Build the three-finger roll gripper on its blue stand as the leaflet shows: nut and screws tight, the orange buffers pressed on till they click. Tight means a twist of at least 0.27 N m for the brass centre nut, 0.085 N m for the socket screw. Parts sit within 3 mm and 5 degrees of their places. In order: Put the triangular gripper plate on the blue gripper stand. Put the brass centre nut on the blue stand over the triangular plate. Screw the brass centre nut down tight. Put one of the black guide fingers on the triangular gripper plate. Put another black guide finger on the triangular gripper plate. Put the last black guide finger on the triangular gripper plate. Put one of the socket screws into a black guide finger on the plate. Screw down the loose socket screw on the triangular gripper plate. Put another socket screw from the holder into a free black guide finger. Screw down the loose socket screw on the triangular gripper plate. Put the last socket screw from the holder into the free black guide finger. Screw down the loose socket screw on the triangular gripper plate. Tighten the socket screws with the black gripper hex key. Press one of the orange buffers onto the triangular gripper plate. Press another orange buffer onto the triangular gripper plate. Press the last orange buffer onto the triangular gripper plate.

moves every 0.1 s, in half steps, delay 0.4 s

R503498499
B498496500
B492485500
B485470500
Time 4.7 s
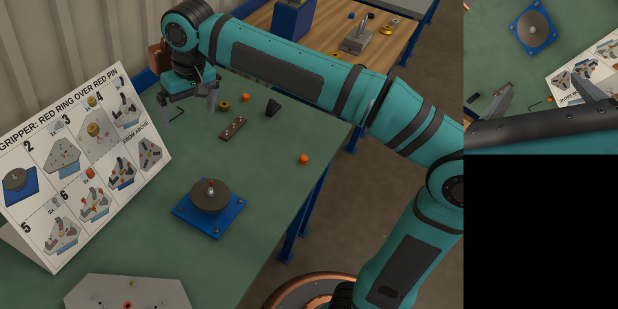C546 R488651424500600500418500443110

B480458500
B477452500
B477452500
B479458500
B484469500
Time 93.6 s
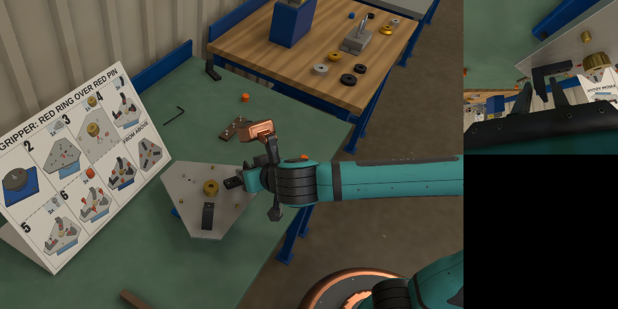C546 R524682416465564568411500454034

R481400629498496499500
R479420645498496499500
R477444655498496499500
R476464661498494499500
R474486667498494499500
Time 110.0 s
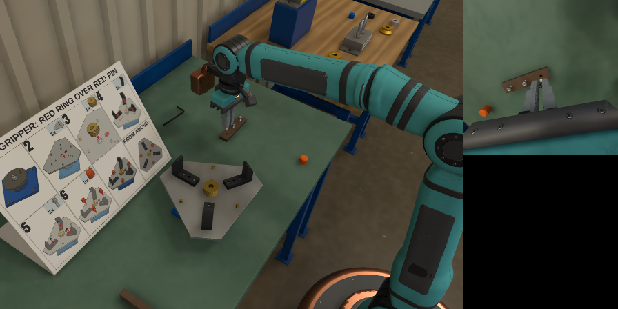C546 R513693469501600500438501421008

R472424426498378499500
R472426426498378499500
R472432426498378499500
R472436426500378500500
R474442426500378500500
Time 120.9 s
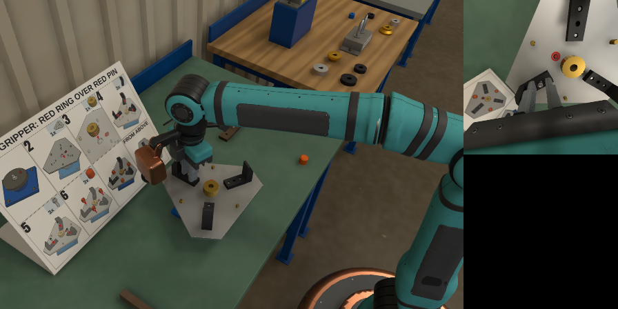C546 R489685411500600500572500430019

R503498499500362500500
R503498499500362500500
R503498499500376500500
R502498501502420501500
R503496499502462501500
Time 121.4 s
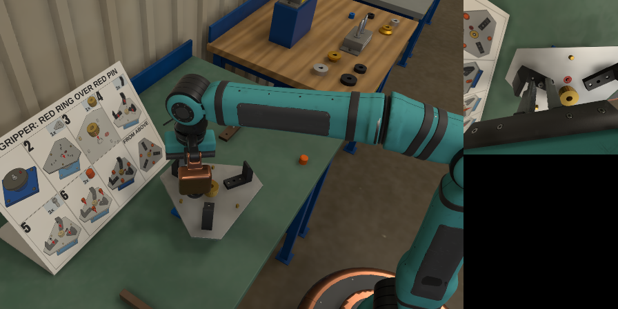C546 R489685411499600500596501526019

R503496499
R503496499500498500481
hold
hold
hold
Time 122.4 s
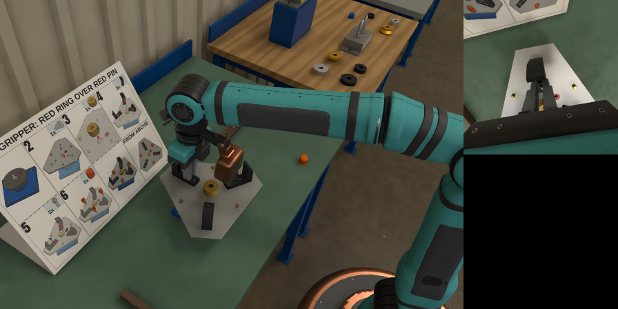C546 R489685411500600500549500587009

R503498499500636500500
R503498499499636502500
R503498499499636502500
R503498499499636502500
R503498499499638502500
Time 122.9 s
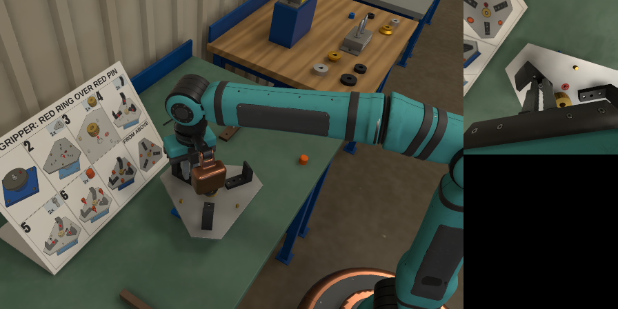C546 R489685411500600500593500536009

R503498499499638502500
R503498499499636502500
R503498499500636500500
R503498499500636500500
R503498499500638500500
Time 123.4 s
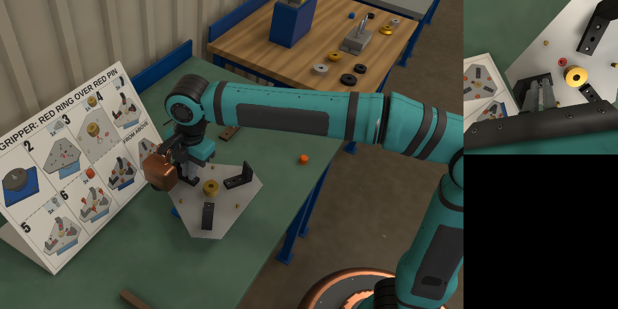C546 R489685411500600500578500437009

R503498499500636500500
R503498497500636500500
R503498497500636500500
R503498497500638500500
R503498497500638500500
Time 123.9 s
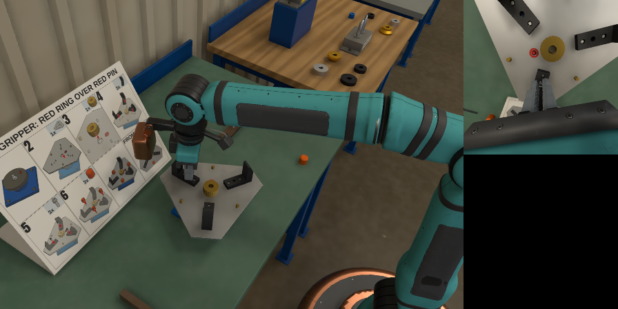C546 R489685411500600500485500401009

R503498497500636500500
R503498497498636499500
R503498497498636499500
R503498497498636499500
R502498496498636499500
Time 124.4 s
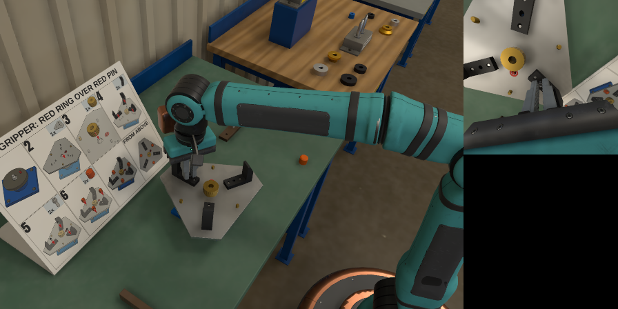C546 R489685411500600500407500464009

R502498496498636499500
R501498498498636499500
R501498498498636499500
R501498498498624499500
R501498498499582502500
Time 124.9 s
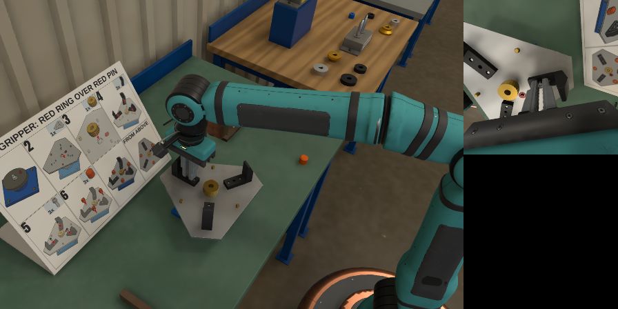C546 R489685411500600500422500562009

hold
R501498498499510502500
hold
hold
R503498499500500500500
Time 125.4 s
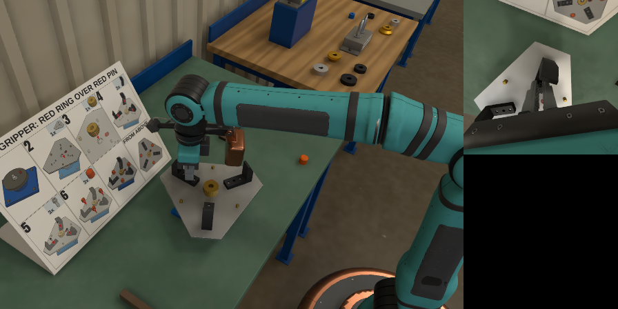C546 R489685411500600500504500600009

hold
hold
hold
R503498499500500500500
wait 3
R503498499500500500514
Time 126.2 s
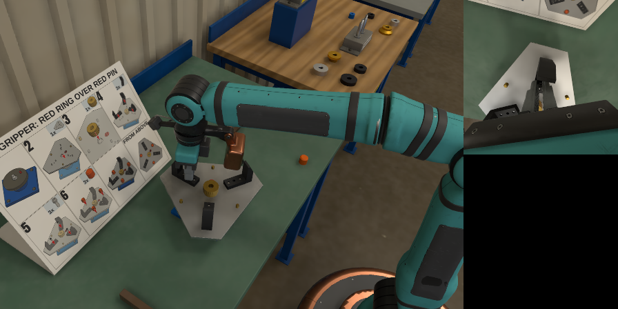C546 R489685411500600500509500600009

R503498499500500500510
hold
hold
R502496501500498500500
R503496499499466502500
R503496499499428502500
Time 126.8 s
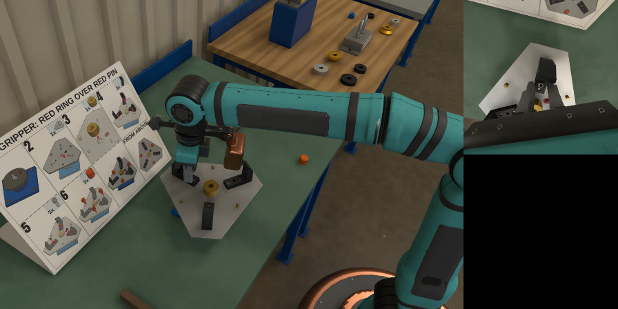C546 R489685411500600500510500600019

R503498499499396502500
R501498498500378500500
R501498498500370500500
R503496499500364500500
R504496500502364501500
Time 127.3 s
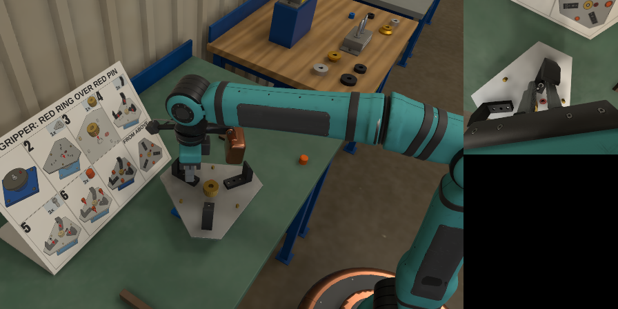C546 R489685411500600500484500599019

R504496500502364501500
R503498499502364501500
R503498499499364502500
R503498499499362502500
R503496499499362502500
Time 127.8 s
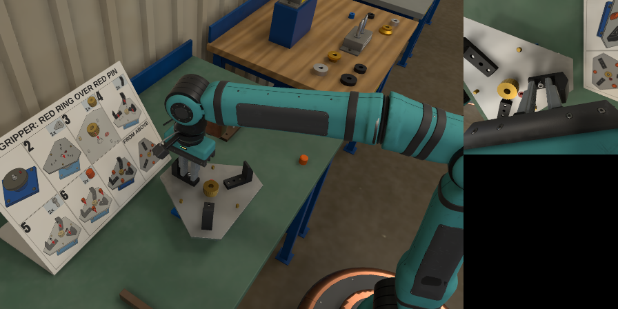C546 R489685411500600500408500540019

R503496499502364501500
R502498501502364501500
R502498501500364500500
R502498501499364502500
R503496499499364502500
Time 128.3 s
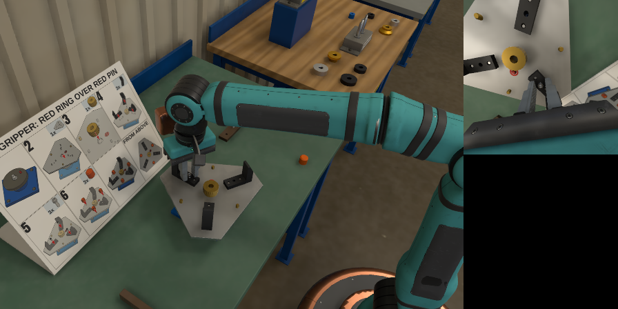C546 R489685410500600499414500449019

R504496500499362502500
R503496499500362500500
R502498501500364500500
R503498499500364500500
R503498499500364500500
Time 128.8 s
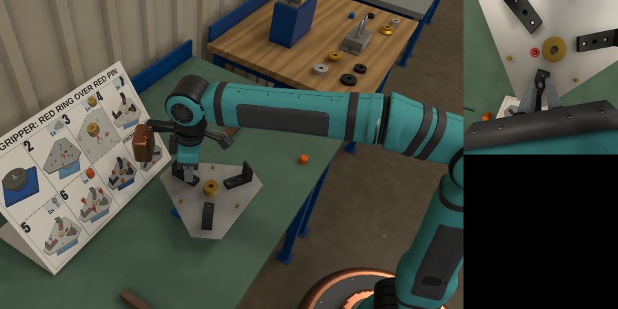C546 R489685410500600500511500401019

R503496499500364500500
R502496501500364500500
R502496501500362500500
R503498499500362500500
R503498499500364500500
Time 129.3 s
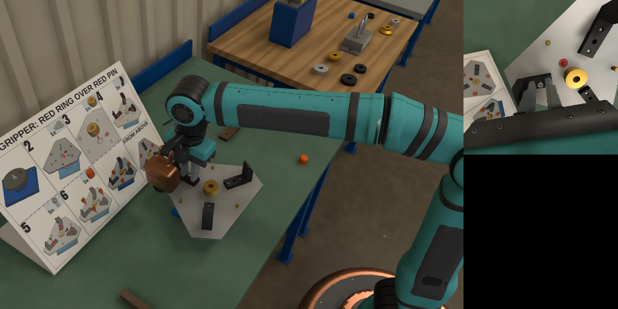C546 R489685410500600500591500459019

R503498499500364500500
R502498501500384500500
R503498499500428500500
hold
R503496499
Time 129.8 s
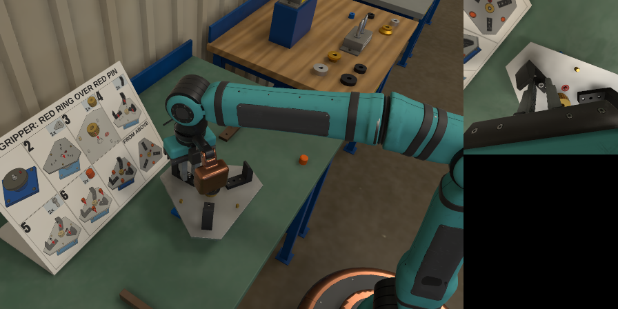C546 R489685410500600500581501559019

R503496499502500501481
hold
R503498499500500500500
hold
R503498499500520500500
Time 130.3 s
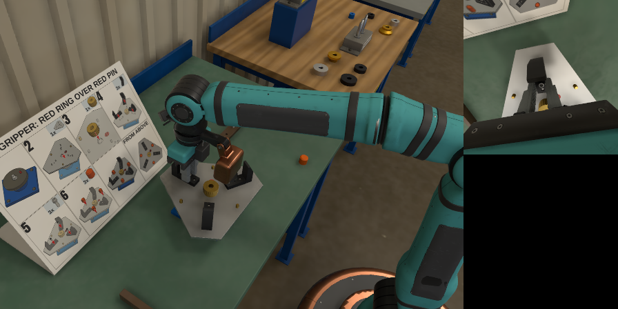C546 R489685410500600499550501587019

R503498499500564500500
R503498499500606500500
R503498499500630500500
R503498499499636502500
R501498498499636502500
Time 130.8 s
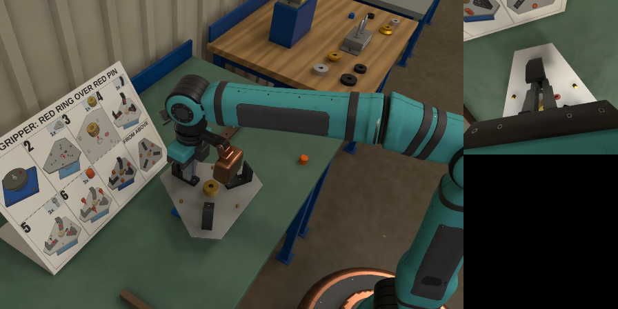C546 R489685411500600500552500585009

R501498498499636502500
R501498498499636502500
R501498498499636502500
R503498499499638502500
R503498499499638502500
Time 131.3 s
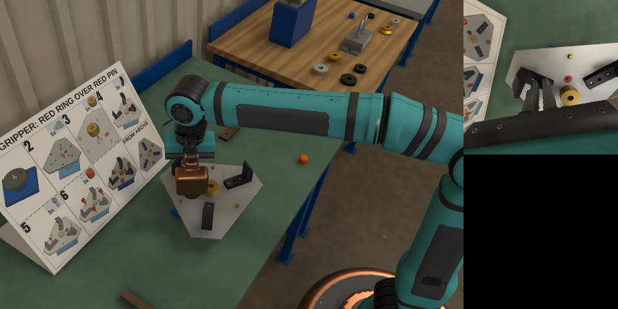C546 R489685411500600500600500501009

R503498499499638502500
R503498499499636502500
R501498498500636500500
R501498498500636500500
R501498498500636500500
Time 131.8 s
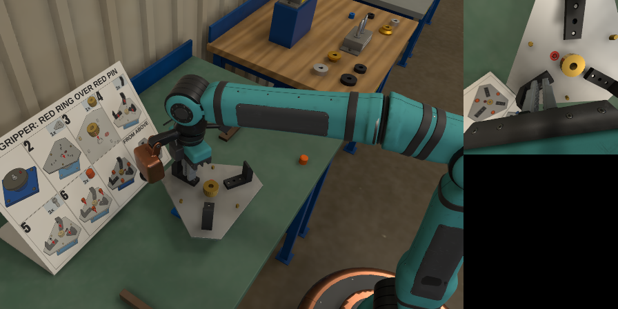C546 R489685411500600500551500414009

R501498498500636500500
R503498499500636500500
R503498499500636500500
R503498499500636500500
R503498499500638500500
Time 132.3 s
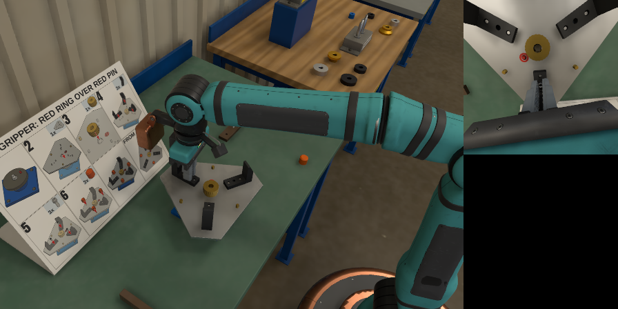C546 R489685411500600499451500413009

R503498499500638500500
R501498498501636498500
R501498498501636498500
R501498498498636499500
R501498498498636499500
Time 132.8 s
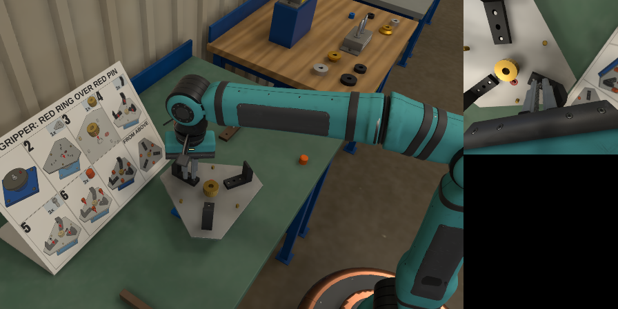C546 R489685411499600500400499498009

R503498499498636499500
R503498499500636500500
R503498499500616500500
R503498499500572500500
R501496498499532502500
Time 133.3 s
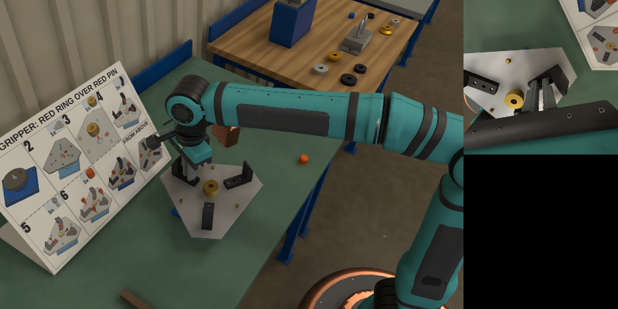C546 R489685411500600500448500585009

hold
hold
hold
R503496499500498500514
R503496499500498500511
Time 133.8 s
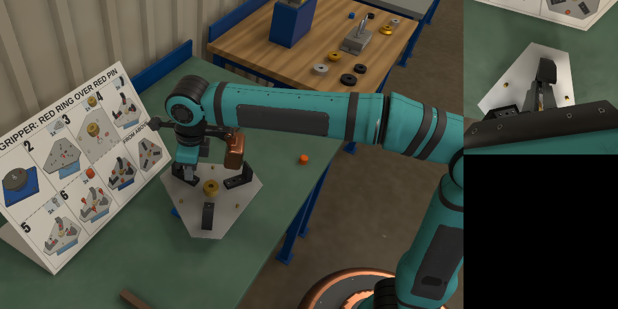C546 R489685411500600500509500600008

R503498499
hold
R503498499499480502500
R503496499499436502500
R503496499500394500500
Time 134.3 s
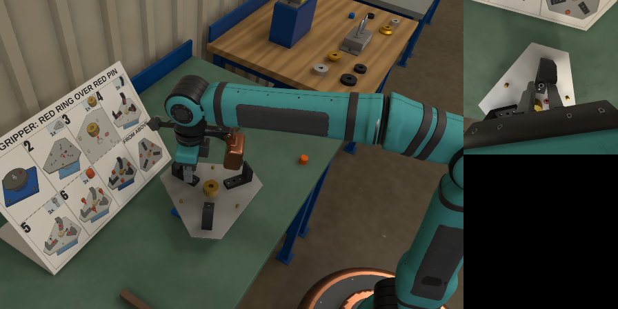C546 R489685410500600500509500600019

R503496499500370500500
R503498499500364500500
R503498499500364500500
R503498499502364501500
R503498499502364501500
